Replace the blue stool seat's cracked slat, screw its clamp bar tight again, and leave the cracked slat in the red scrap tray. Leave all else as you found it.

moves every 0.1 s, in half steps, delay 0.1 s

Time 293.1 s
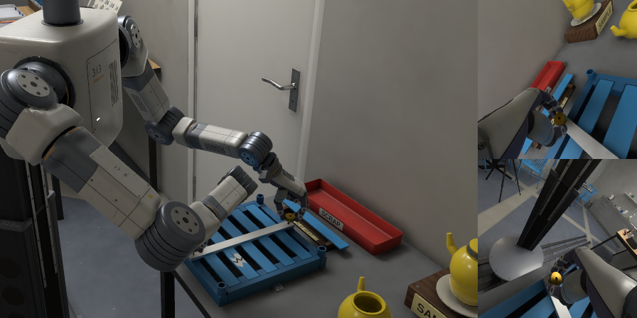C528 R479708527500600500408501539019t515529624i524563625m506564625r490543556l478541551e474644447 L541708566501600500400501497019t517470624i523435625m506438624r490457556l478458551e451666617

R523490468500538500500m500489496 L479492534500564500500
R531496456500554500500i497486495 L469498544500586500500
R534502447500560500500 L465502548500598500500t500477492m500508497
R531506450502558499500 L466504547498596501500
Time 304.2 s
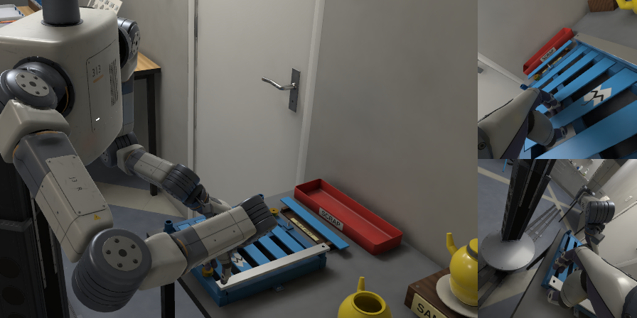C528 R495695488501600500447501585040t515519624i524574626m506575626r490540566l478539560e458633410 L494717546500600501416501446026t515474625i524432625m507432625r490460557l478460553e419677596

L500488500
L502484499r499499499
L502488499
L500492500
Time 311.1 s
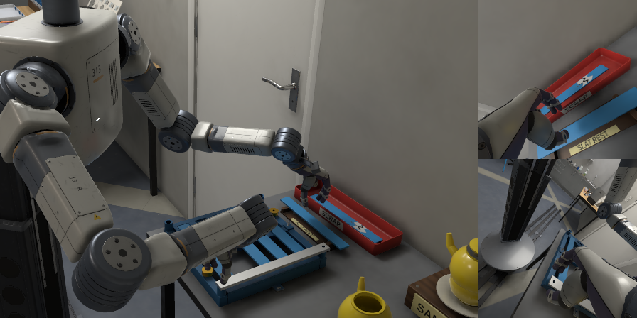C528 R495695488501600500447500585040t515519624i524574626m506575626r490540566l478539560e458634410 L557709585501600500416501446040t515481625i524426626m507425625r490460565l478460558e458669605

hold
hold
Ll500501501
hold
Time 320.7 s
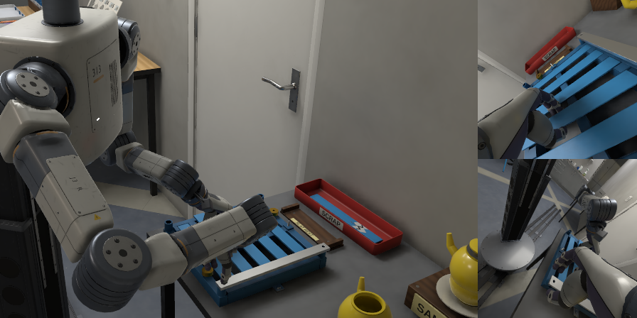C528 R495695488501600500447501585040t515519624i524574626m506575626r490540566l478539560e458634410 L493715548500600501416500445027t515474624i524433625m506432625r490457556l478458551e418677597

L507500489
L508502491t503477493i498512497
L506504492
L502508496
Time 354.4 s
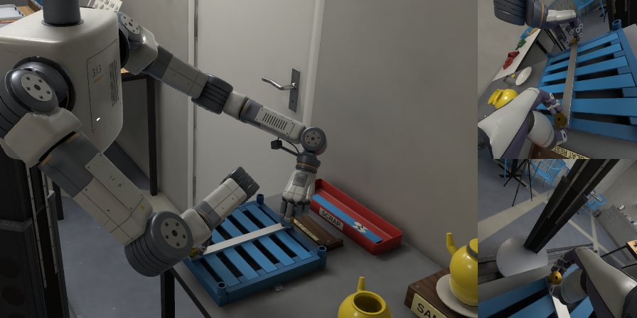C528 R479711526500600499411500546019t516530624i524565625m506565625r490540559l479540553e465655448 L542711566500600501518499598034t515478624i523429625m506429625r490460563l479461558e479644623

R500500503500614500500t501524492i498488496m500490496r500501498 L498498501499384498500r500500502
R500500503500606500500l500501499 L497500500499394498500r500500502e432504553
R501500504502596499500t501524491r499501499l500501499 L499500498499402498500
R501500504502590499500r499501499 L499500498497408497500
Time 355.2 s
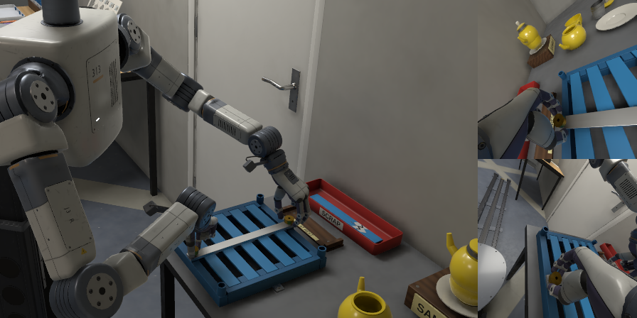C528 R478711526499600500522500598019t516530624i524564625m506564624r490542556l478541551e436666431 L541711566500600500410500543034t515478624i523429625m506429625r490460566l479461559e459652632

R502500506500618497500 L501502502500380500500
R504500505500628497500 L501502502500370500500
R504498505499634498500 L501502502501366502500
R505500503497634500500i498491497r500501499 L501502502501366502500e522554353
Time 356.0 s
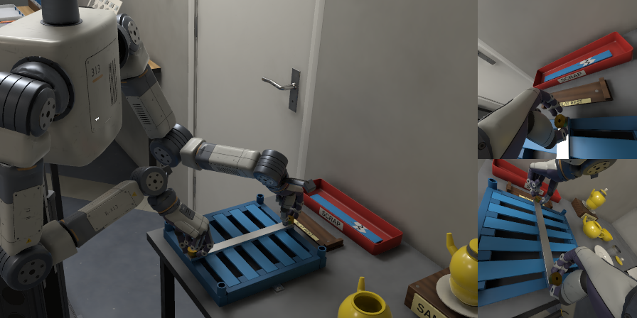C528 R478711527500600502595501469019t514530624i524563625m506564625r490543556l478541551e397678475 L541711567501600499466500406026t514475624i523435625m506433625r490460566l479461559e461672585

R504498502497562500500t500499500i500500499m500499500e546502532 L500502494503438503500t501503500i500502500m500505500
R503498500497526500500t500497500i500502500m500502500 L500502497501474504500t502492498i500503499m500502499
Rt501496500i500505501m500505500 Lt502482496i499507498m500505497r500500497l500500498
Rt502496500i500506501m500507500r500499502l500499502 Lt503475493i499511497m499509496l501500497
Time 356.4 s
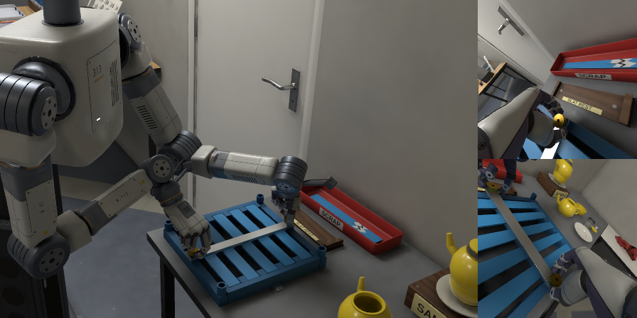C528 R479711527501600501583500444026t513525624i524565625m506566625r490543556l478541551e403678479 L541711566500600500493500400021t515473624i523437625m506435625r490460565l479461559e465670577

Rt502496499i500505500r500498506l500499503 Lt502482495i499508497m499507497r500500497
Rt501498500r500500505 Lt501485496r500500497l501499497
Ri500502500m501501500r500499503l501499505 Lr500500497
Rr500500502 Lr500500497l500500498
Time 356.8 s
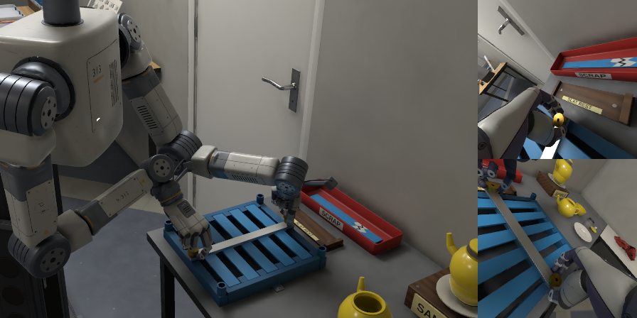C528 R479711527500600500583500444034t515522624i524570625m506571625r490541561l478540555e403678479 L541711566499600500493500400020t515471624i524437625m505436624r490460561l479460555e465670577

R498500501t500501500r500500502l501499504 Lr500500497l500500498
Rr500500502l500500502 L498500501
Rr500500502l500500502 Lm501506498r500499498l500499498
R498500501r500500502
Rr500500502 Lt500484495l500499498
Lt500485495r499499499
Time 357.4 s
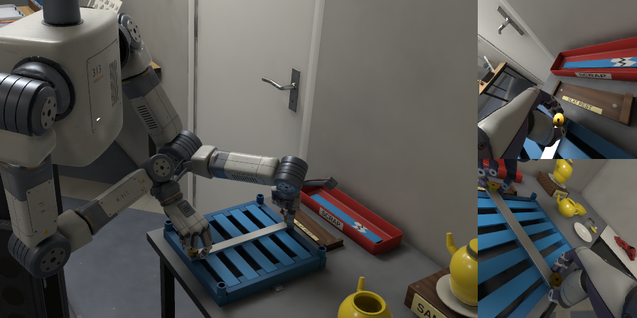C528 R479711527500600500583500444034t515522624i524571625m507571625r490541565l478539560e403678479 L541711566499600500493500400020t516472624i524437625m507436624r491459557l479459552e465670577

R501500502500486500500r500499501e516504473 L500500503502514499500t500484495l500499499
R501500502500444500500e541508413 L500500503500556497500t500481494i498510497m499507497r499499499
R502500499500400500500 L500500503499600498500t501479493i498511497m499508497r500498499
R497500497500372500500 L498498501500628500500t501477492m499509497e445506633
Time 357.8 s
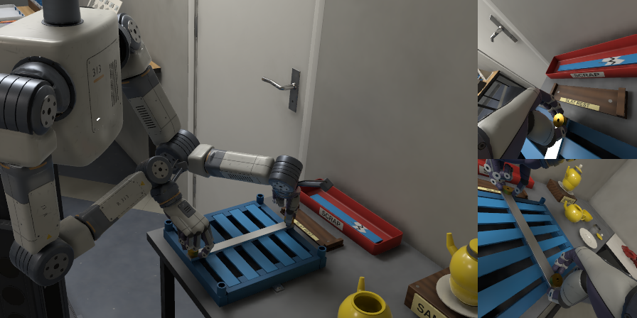C528 R479711527500600500596500472034t515522624i524571625m507572625r490540566l479539560e408679466 L541711566500600500463500407020t515472624i524438625m506436624r490458556l478458551e461672586

R497500500500366500500 L498498501500634500500
R500500503500368500500 L500500503500634500500i498511496
R501498502501368502500 L500500503499634498500i498512496e475450647
R500498500501366502500 L498500501499634498500
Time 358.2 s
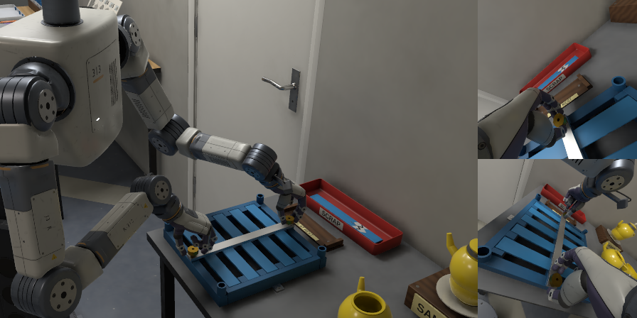C528 R478711527500600499583501555034t515522624i524571625m507572625r490540566l479539560e423673440 L541711566500600501405500468019t515471624i523437625m505437625r490457556l478458551e454668612

R502498499501370502500 L498500501499630498500
R503500497503380500500 L500500503497622500500
R504498499503390503500 L498500501497612500500
R502498499503398503500 L500498503497602500500
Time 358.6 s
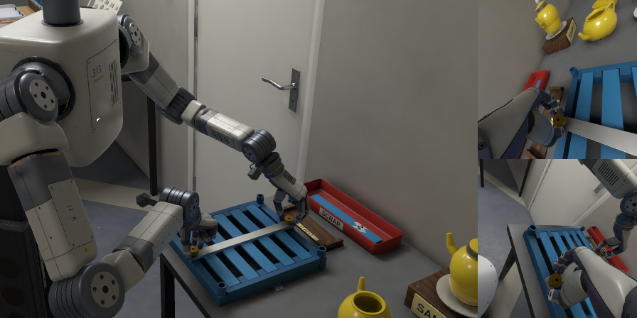C528 R478712527500600499519501598034t515522624i524571625m507572625r490540566l479539560e447658427 L541711566500600501411499546019t515471624i524437625m505436625r490457556l478458551e459652632

R503496500501404502500 L500498503497594500500e554428536
R501498502501412502500e568464534 L501500504497588500500
R501498502501412502500 L503498503499588498500
R500500503501408502500 L501498502499594498500
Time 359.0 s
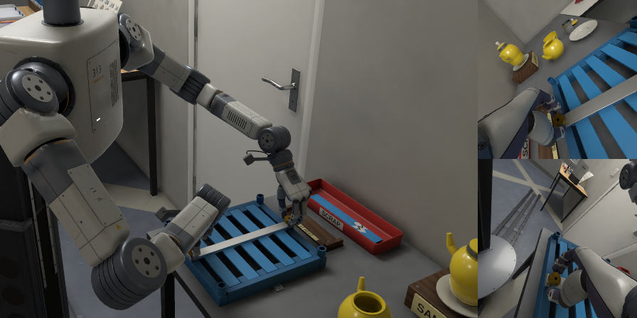C528 R478711527500600499460501591034t515522624i524571625m507572625r490540566l479539560e462650432 L541711566500600501452500588019t515471623i524437625m505436625r490457556l478458551e468642635

R501500502500402500500 L501498502499598498500
R501500502500390500500 L501500502498610501500
R501500502500380500500 L503500500498622501500
R501498502500372500500 L503500500500630500500
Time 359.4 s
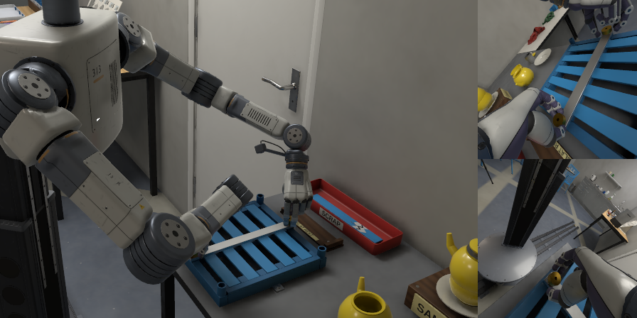C528 R479711527500600500410500544034t515522624i524571625m507572625r490540566l479539560e473646447 L541711566500600500519500598019t514470623i524437625m505436625r490457556l478458551e480642625

R501500502500368500500t500505500i500496500m500496500 L502500499500634500500
R500500500498366501500e524480608 L502500499500636500500
R500500500497366500500t500505500i500496500m500496500e505498595 L502498499500636500500
R500500500499368498500t500504500i500496500m500496500e494508579 L500498497500634500500
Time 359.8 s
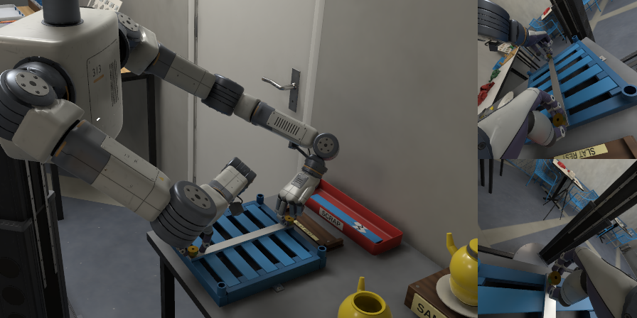C528 R479711527500600500408500461026t515527624i524568625m507568625r490540566l479539560e479642466 L541711567500600499587500549019t514471623i524437625m505436625r490457556l478458551e494638604

R498500501499372498500t500504500i500501500m500496500e491510560 L500498497501630502500t501483495i498510497m501507497
R501500502499406498500t500499500i499500500m500501500 L500498497501596502500t500493498i499504499m500503499
R501500502499452498500t501508498i499495499m500497499r500500499l500500499 Lt500501500i500499500m500499500
R503500500500524500500t501517494i499489497m499493497r500500497l501500497 L499500498500478500500t500502500i500497500m499497500
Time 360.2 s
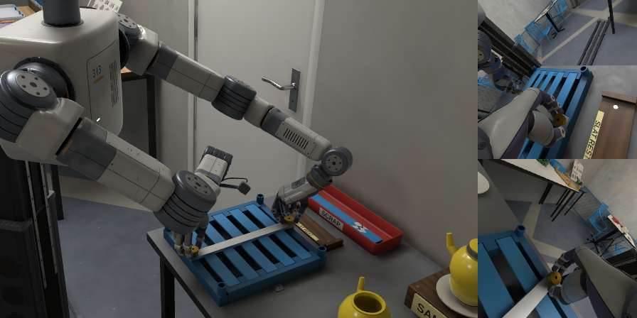C528 R479711527500600500449500414023t515529624i523567625m507567625r490540566l478539560e478643475 L541711566499600499599500489022t515473624i523436625m506436625r490457556l478458551e499635594

R500500500500584500500t502521493i499489497m499490496 L500500500502418499500t500504500i500495500m500495500e485506539
R500500500500622500500t502517495r500500497l501501497 L500500500501380502500t500505500i500493500m500494500r500500503l500500502
R498500501500632500500t502515496i498491498m500491497r500500497l501500497e479528429 L500500500501368502500r500500504l500501504
R498500501500632500500t502516495i498490498l500500498 L498500501498366501500t500502500i500497500m501498500r500504505l501503504
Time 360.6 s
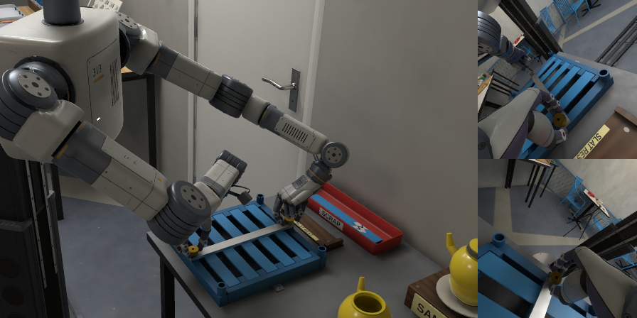C528 R479711527500600500407500463019t515531624i524566625m506565625r490540562l479540556e474648466 L541711566500600500587500550033t515478624i523429625m505429625r490457558l478459553e495638604

R498500501500632500500t502515495i498491497r500500497l500500498 L500498503499366498500r500502505l501502505
R498500501500634500500i498491497m500493497l500500498e447538398 L500498503499366498500r500500503l500500503e410520613
R497500503502630499500t501518494i498490497m500492497r500501497l500501498 L498498501499368498500r500499503l500500503
R498500501502622499500t501522493i498489497m500492497l500501498 L498498501497376500500r500500502
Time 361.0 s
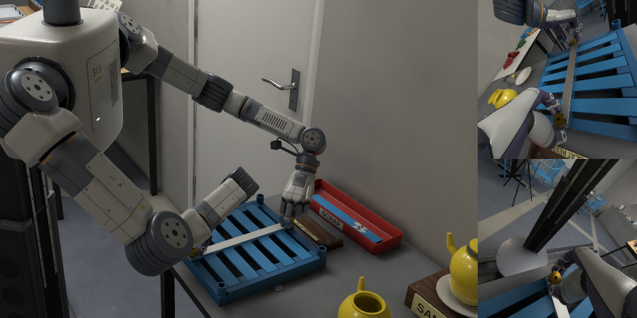C528 R479711527500600499411500546020t516530624i524565625m506564624r490540559l479540553e465654448 L541711566500600501518499598034t515478624i523429625m506429625r490459563l478460558e480642624

R500500503502612499500t501524491i498488496m499491496r500501498l500501498 L499498498497388500500
R500500503500602500500r500501499 L500498500499398498500r500501501l501500501
R498500504500596500500r500501499l500501499 L499500498499404498500r500501501e441518529
R500500506502590499500m500491497r499501499 L500500500499408498500
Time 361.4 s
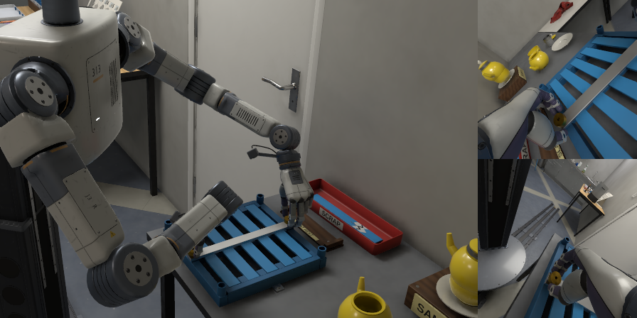C528 R479711526499600499462501592019t516530624i523565625m505564624r490541557l478541551e452660435 L541711566500600501451499587034t515478624i523429625m506429625r490460565l479461559e468643635

R500500506502590499500 L499500498499408498500r500500501e445546494
R500500506502594499500 L500500500500404500500
R501500504502598499500i499490497m500492497r500501499 L500500500500402500500
R501500507499608498500 L503500500500390500500
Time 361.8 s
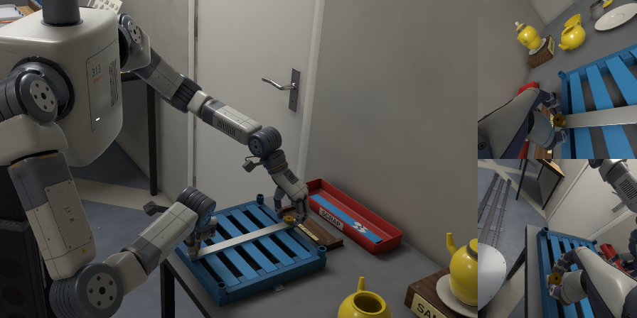C528 R478711526499600500522500598019t515529624i523564625m506563624r490542556l478542551e436666431 L541711566500600500410500544034t515478624i523429625m506429625r490460566l479461559e458653632

R501500507499620498500e363564564 L503502500500378500500
R502500506499628498500 L501502502500370500500
R502500506499634498500 L500502503501366502500
R504500505499634498500 L500502503501366502500
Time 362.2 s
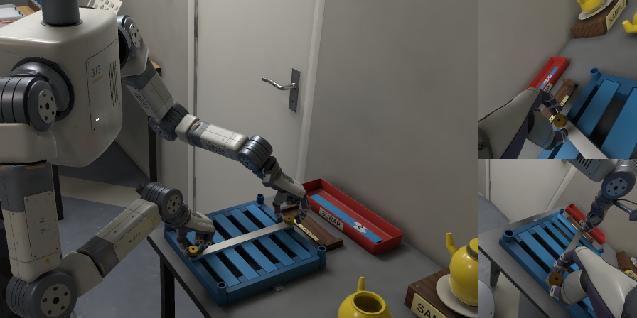C528 R478711527499600501585501552019t513529624i524563624m506563624r490543556l478542551e410677448 L541711566501600499406500465034t515478624i523429625m506429625r490460566l479461559e453668611

R503500503499634498500e391514666 L500504500503366503500t500499500i500502500m500502500e538532350
R503500503497634500500e431498660 L502504499503366503500t500491500i500504500m500504500
R503500503496632501500t505524492i498492498m500492497e500496626 L500502497503368503500i500504500m500504500
R503498503496604498500t502510498i499496499m500496499e539498577 L499502496503396503500t500502500i500504500m500504500
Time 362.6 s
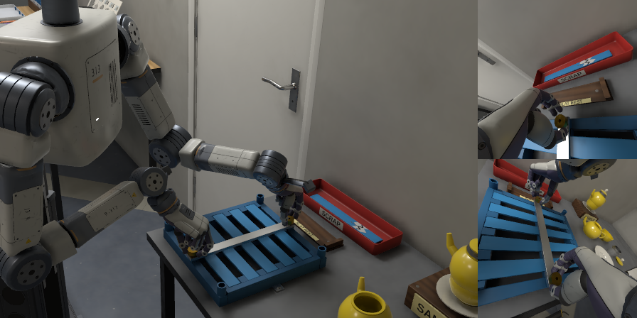C528 R478711527499600502595501469019t512530624i524563625m506564625r490543556l478542551e397678475 L541711567501600499466500406028t513475624i523432625m506432625r490460566l479461559e460672585

R503498503496562498500t500499500i500500499m500499500e544502533 L502502496503438503500t502503500i500505500m500504500
Rt500497500i500502500m500502500 Lm500504500
Rt501496500i500504500m500504500 L499500498500494503500t501495500i500500499m500500499
R500500503498502501500t502495500i500507501m500507500r500498502l500499501 Lt501485497i500503498m500503498r500500498l500500498
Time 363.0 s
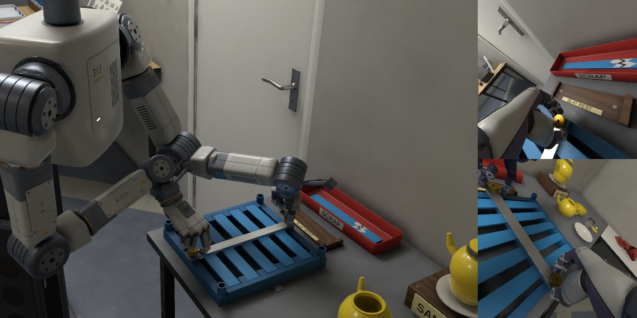C528 R479711527500600501583500445025t512525624i524565625m506566625r490543556l478542551e403679479 L541711567500600501493501400026t515477624i523436625m506436625r490460566l479461559e465670577

R498500501t503496500m500505500r500498506l500499503 Lt502476494i499508498m499508497r500500497
Rt502498500r500499505l500499503 Lt502474491i499510497m499510496l500500497
R500500500500484500500r500500503l501498506e517504470 L500500500500514500500t502477492r500500497
R501500502500442500500r500500505l501499503e541508410 L500500503500556500500t502476492i498511497m500510496r500500497l501499498
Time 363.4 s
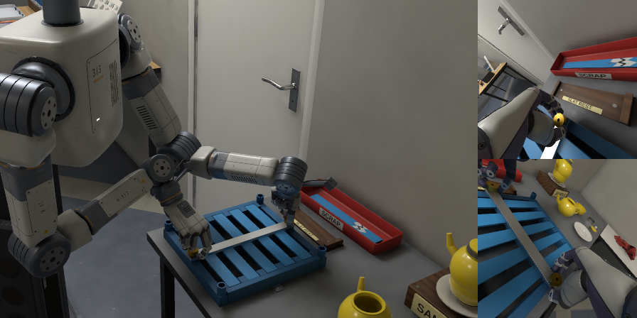C528 R479711527500600501584500446034t514522624i524571625m506571625r490541561l478540555e403679478 L541711566500600500491500400019t516471624i524437624m505437624r490460563l479461557e464670577

R502500499500398500500l500500503 L500500503500600500500r500500497l501499498
R499500498500374500500r500499503l500500502 L500500503500626500500r500500497l500499498
R497500500500368500500r500500502 L498500501499634498500e450490645
R500500503500366500500 L498500501499634498500r500499497l500500498
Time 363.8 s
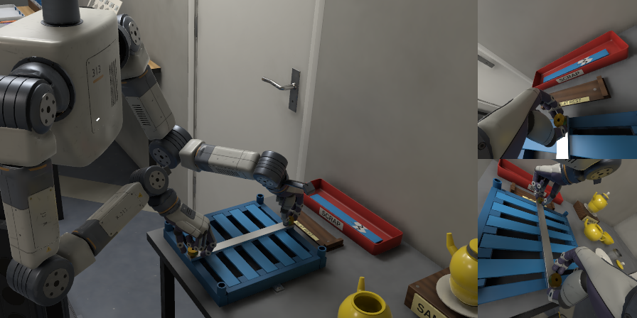C528 R478711527500600500599500515034t515522624i524571625m506571625r490540565l478539558e413678452 L541711566500600501428500431019t516472624i523437625m506437624r490460559l479459554e456672597

R501500502500366500500l501500501 L498500501499636498500
R501498502503366500500 L500500500500634500500t500476492l500499498
R500498500503368500500 L498500501500632500500r499499499e515416632
R503498497501380502500 L498500501497622500500
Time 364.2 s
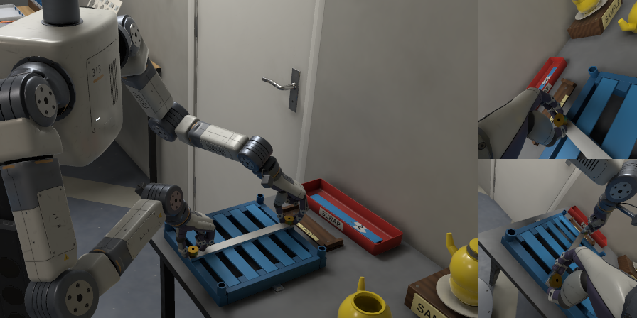C528 R478711527500600499553500585034t515522624i524571625m506571625r490540566l479539559e435666431 L541711566500600501400500510019t516471624i523437625m506437624r490459557l478459552e454661623

R503498497501388502500 L498500501497614500500
R502498499501398502500 L498500501497604500500i499512496m500511496r500499499l500500499
R501498502501404502500 L498500501497594500500
R501500502501410502500 L500500503498588501500
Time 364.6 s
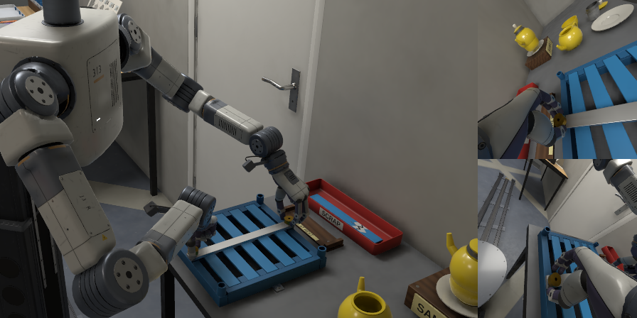C528 R479711527501600499487501599034t515522624i524571625m506571625r490540566l479539559e456653428 L541711566500600501430500571019t515471624i524437625m506437624r490458556l478458551e463646635

R501500502501408502500 L500500503498590501500
R500500500501408502500 L501500502500592500500
R501498502501406502500 L501500502499596498500
R501500502498394501500 L500500500500608500500
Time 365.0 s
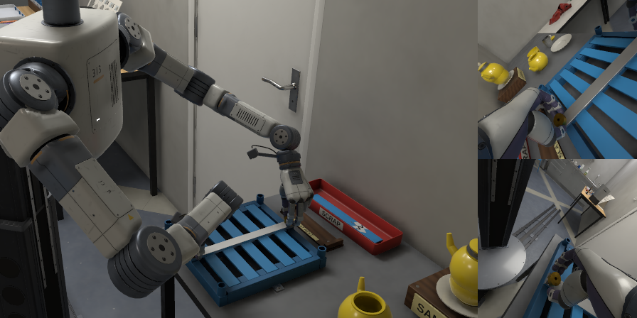C528 R479711527500600500433500575034t515522624i524571625m506571625r490540566l479539559e468648438 L541711566501600501482500598019t515471624i524437625m506437625r490458556l478458551e472643631

R501500502500378500500 L500500500498622501500
R501500502500370500500 L501500502498630501500
R500498500500368500500t500504500i500496500m500496500 L500500500500632500500
R500498500499368498500e518490608 L500500500502632499500t503477492r500499500
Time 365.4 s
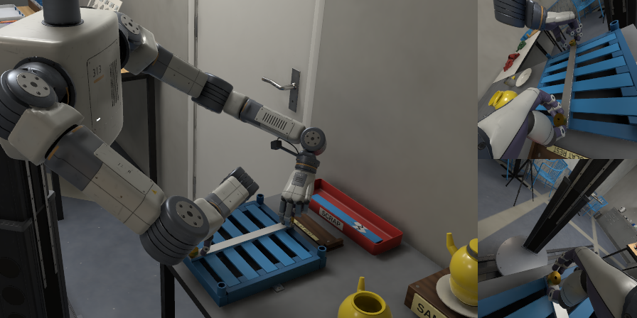C528 R479711527500600501400500502032t515523624i524570625m506571625r490540566l479539559e478643457 L541711566500600499559501580019t515471624i524437625m506437625r490458556l478458551e488642614

R500500500499368498500t500504500i500495500m500496500e502502595 L500500500502632499500
R498502501499368498500t500504500i500495500m500496500e492508580 L500500500503632500500
R500500500499372498500i499500500m500496500e493504563 L500500500503630500500t502481494i498510496m500509496
R501500502499406498500t500503500i500501500m500496500 L500500500503594500500t500493498i499504499m500503499
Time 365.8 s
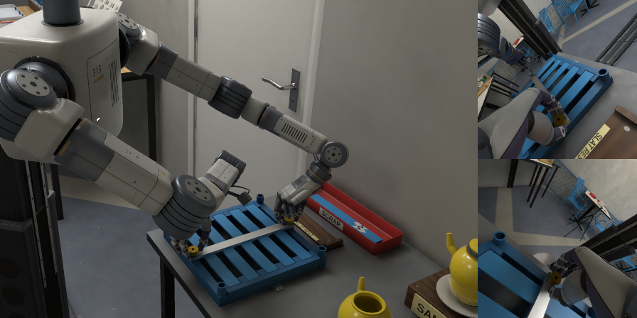C528 R478711527499600501432500426023t515528624i524566626m506565625r490540566l479539559e478643472 L541711566500600499600500509019t516471624i524437625m506437625r490457556l478458551e498636596

R501500502i500497499m500499499 L500500500501548502500t499501500i500499500m500499500
R503500500499524498500t501510497i499491498m500496498r500500498l500500498 L501500502500476500500t499502500i500497500m500497500
R503500500499584498500t502517495i499489497m500492497r500500497 L501502502500418500500t500504500i500495500m500495500
R503502500500622500500t502521493i498487497m500489496l501500497 L501502502500380500500t500505500i500493500m500493500r500500503l500501501e468518574
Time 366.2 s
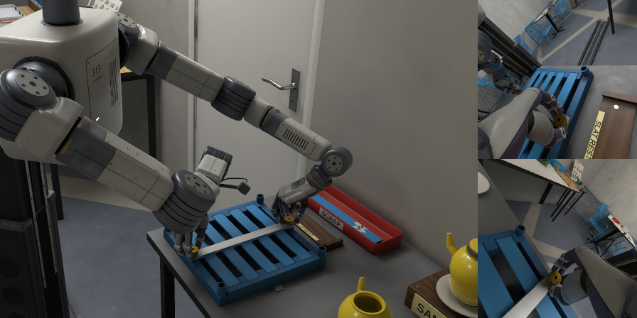C528 R479711527500600500431500427020t514530624i524566625m506565625r490540565l479539558e477645472 L541711566500600500599500510026t515475624i524434625m506434625r490457556l478458551e498637596

R500500500500632500500t503517494i498489497m500490496r500500497e482528429 L500500500500370500500t500504500r500502506l501502505
R500500500500634500500t504519494i498488497m500489496r500500497l501501498 L498498501500366500500r500501503l501501504
R498500501500630500500t504522492i498487496m500489495r500500497l500500498 L498498501500368500500r500502505l500501503
R498500501500632500500t504522492r500500497l500500498 L498500501498366501500t500499500r500501504l500500502
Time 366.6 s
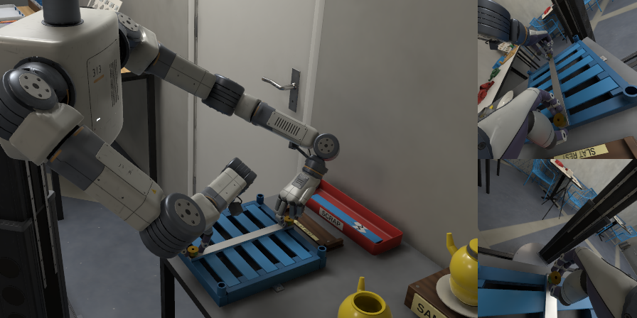C528 R479711527500600499400500505019t514530624i525565626m506564625r490540561l479540555e471651458 L541711566500600501558499582035t515478624i524429625m506428625r490458561l478460555e488641614

R498500501502630499500l500500498e439536397 L500498500497368500500i499500500r500501504e408514602
R498500501502622499500r500501497l500501498 L500498500499376498500l501500502
R498500501502612499500 L499498498499386498500r500500502
R498500501500602500500t504521493i497489496m499493497r500501498l500501498 L497498497499396498500l500500502e436504549
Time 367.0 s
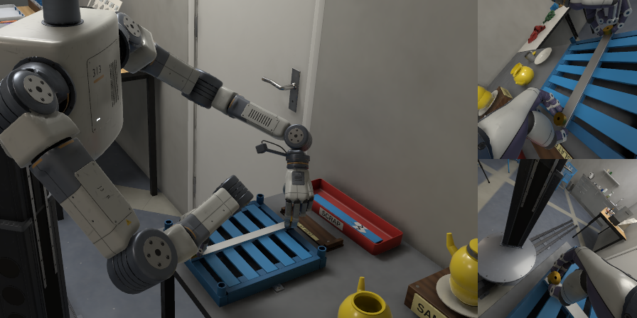C528 R479711527500600499435501576019t514529624i525564625m507563624r490541558l479541553e459657441 L541711567500600501480499598034t515477624i523429625m506428625r490459565l479460557e473643631

R498500501501596502500t504523492i497488496m499492497r500501498 L499498498499404498500e437522527
R497500503502592499500l500501499 L499498498499408498500
R497500503502592499500r499501499 L499500498499408498500l500500501e447544493
R498500504502596499500r499501499 L500500497499404498500
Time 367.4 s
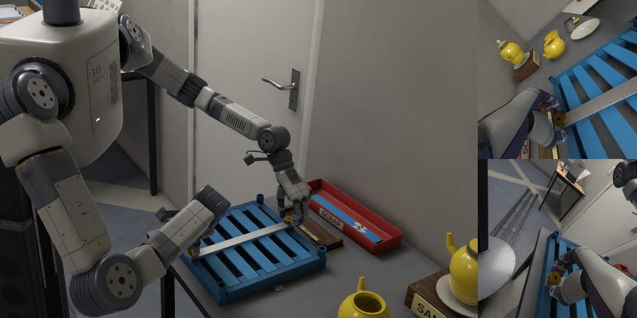C528 R479711526500600500491500600019t515529624i524564625m506562624r490542556l478542551e445662432 L541711566500600500427500569034t515477624i523429625m506428625r490459566l478460559e462648635

R498500504500600500500e396548507 L500502500500398500500
R497500505499608498500 L501500502500388500500
R498500507499620498500 L501502502500376500500
R498500507499630498500 L501502502503370500500
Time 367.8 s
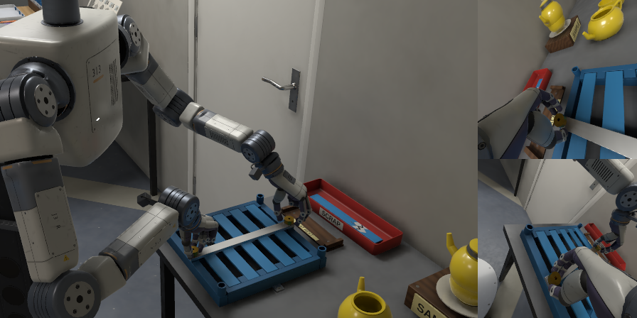C528 R479711526499600500558501582019t514529624i524564625m506562624r490542556l478542551e423672437 L541711566500600499400500504034t515477624i523429625m506428625r490459566l478460559e453662622

R500500506499632498500 L500502500503368500500
R502500506499634498500 L500502500501366502500
R502500506499632498500t506525491i498490497r500501500 L500502500501368502500t500497500i500502500m500503500e540528353
R501500504497634500500e434498661 L500502500501366504500t500495500i500509500m500509500
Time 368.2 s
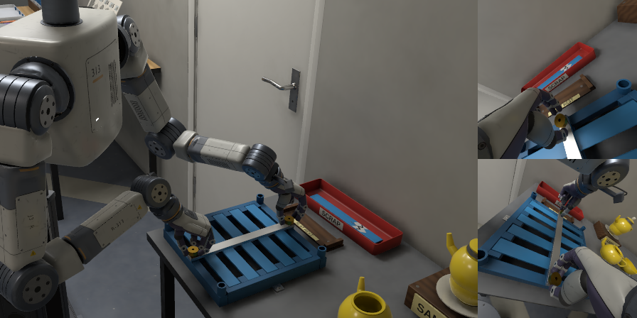C528 R478712526499600501600501509019t513529624i524563625m506563624r490543556l478542551e399679463 L541711567501600499432500427033t515477624i523429625m506429625r490459566l478460559e455673595

R501500504497630500500t506522493i499492497m500493497e506496618 L502500499503370503500i500506500m500504500
R502498506497600500500t502509498i500496499m500497499e544500570 L500502494503400503500t500501500m500504500
R504498505497556500500t500499500i500499500m500499500r500499500e543502532 L500502494503444503500t501497499i500499500m500499500
R503498503497522500500t500497500i500502500m500502500 Lt502490498i500503499m500504499r500500498l501500499
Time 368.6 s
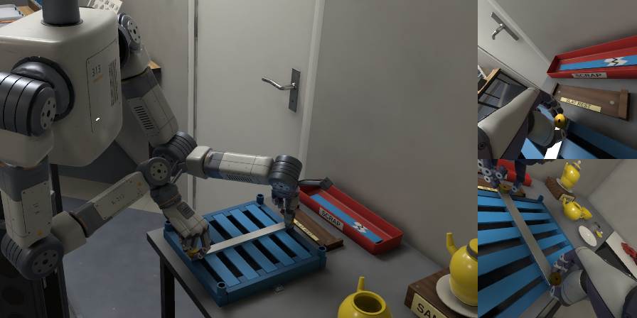C528 R479712527500600501585501447021t512527624i524563625m506564625r490543556l478542551e402679479 L541711566500600500491500400026t514475624i523435625m506435625r490459566l478460559e463671576

Rt501496500i500505500m500504500 L500498500500494503500t502481495i499507498m500507497r500500497l501500497
Rt502495500i500507500m500507500r500498502l501498502 L500498500t503475492i499511497m500511496
Rt502496500r500498506l501497503 L500498500500500500500r500500497l501500497
Rt502498500r500499506l500498505 Lt502476492i499511497r500500497
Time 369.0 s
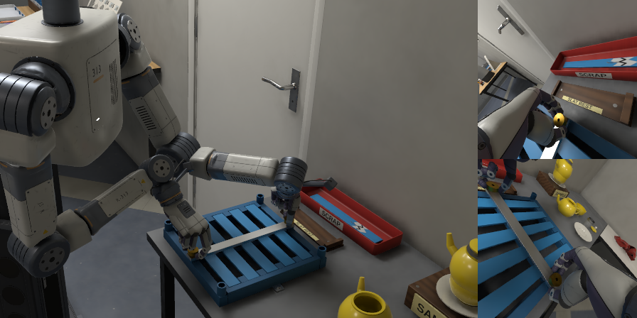C528 R479711527500600500583500444033t514522624i524570625m506570625r490540559l479540553e402678480 L541711566499600500493500400020t515472624i524437625m507437624r490459563l479460556e464671575

Rt501500500 Lm499510496r500500497l500500498
R500500503500490500500i500501500r500500502e515504477 L501500502500516500500t503472490i498513496m499512495r500500497l500500498
R500500503500462500500m501501500r500500502l501500502e535508433 L501500502500558500500t503471489l500500498
R500500500500436500500r500500502 L501500502500598500500t503469488i497514495m499513495r500499497l500499498
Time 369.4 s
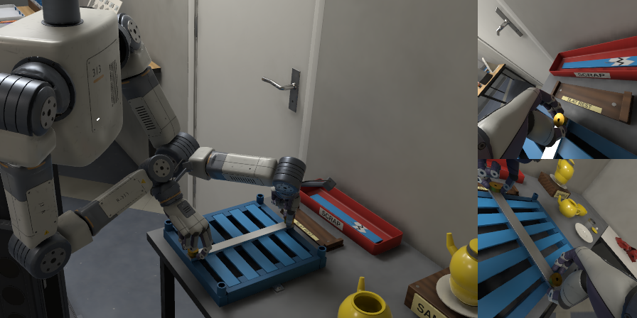C528 R479711527500600500587500451034t515522624i524571625m506571625r490540563l478539557e405679475 L541711566500600500481500402019t515472624i524438625m506438624r490460560l479460554e462672579

R499500498500422500500r500500502l501500502e537502395 L501500502500622500500l500499498e444510626
R500500500500418500500r500500502l500500502 L501500502500626500500
R500500500500420500500 L498500501499626498500t503470488r499499498l500499499
R500500500501420502500e534484413 L498500501499628498500t503471490i498513496m501511496l500499499e471458642
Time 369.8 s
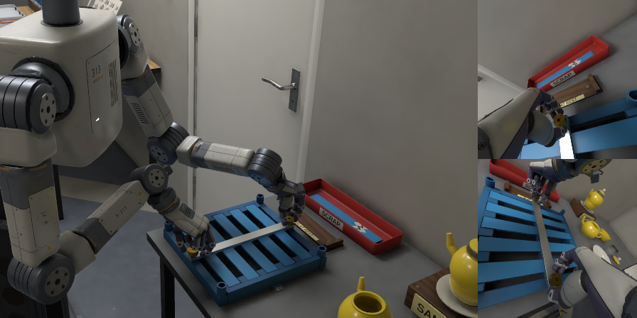C528 R479711527500600500600500501035t515522624i524571625m507572625r490540566l478539559e412679456 L541711566500600501417500444019t515472624i523438625m505438624r490459557l479459552e454672602

R500500500501420502500 L498498501499628498500t502473490i498512496m501510496
R501500502500420500500 L498500501500626500500
R503500500502420499500 L499500498498626501500t501477492i498511496m499509496r500499499
R502500499503422500500 L499500498498622501500t500479493
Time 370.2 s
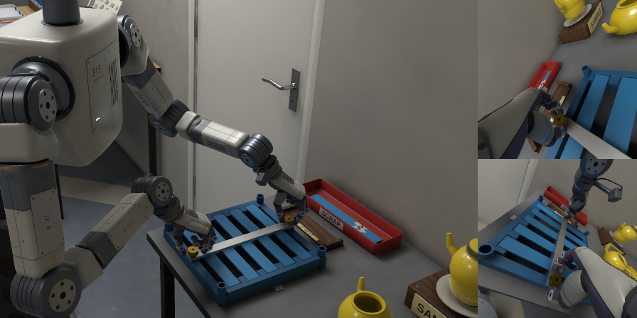C528 R479711527500600499586500551035t515522624i524571625m507572625r490540566l478539559e421674441 L541711566500600502403500523019t516471624i523437625m506437625r490458556l478458551e455659626

R502500499501430502500 L498500501497610500500t500480494i499511497
R500500500501438502500 L498500501497598500500t501478493r500499500e554424546
R500500500501442502500 L498500501497590500500t501476492i499512496m501510496
R502500499500442500500 L498500501498590501500
